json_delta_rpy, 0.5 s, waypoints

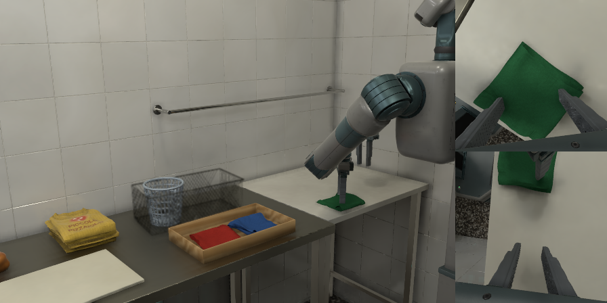R 629 -330 142, -4 0 -100, 100 7 -4, 40. L 569 -124 33, 0 1 -100, 75 -66 0, 105. Base. Camera -767 1295 710, 83 -51 -24, -53 -85 -2

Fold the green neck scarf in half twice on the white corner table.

{"right": {"position": {"x": 0.0, "y": -0.1, "z": 0.4}, "rotation": {"roll": 0.0, "pitch": 0.4, "yaw": 0.0}}, "left": {"position": {"x": 0.0, "y": 0.0, "z": -16.0}, "rotation": {"roll": -0.1, "pitch": -0.2, "yaw": -0.4}}, "base": {"forward": 0.4, "left": 0.0, "turn_left": 0.0}}
